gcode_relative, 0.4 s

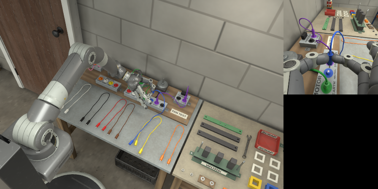R 719 -230 124, 8 -93 -35, -100 -9 1, 5, tips 0 -16 158, 30 95 176, 0 12 160, -30 98 176. Base. Camera -219 -559 1289, 59 25 -77, 46 -89 6

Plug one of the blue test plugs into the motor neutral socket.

G91 G1 X1.5 Y-3.7 Z-21.8 A0.0 B0.0 C0.0 S0.0
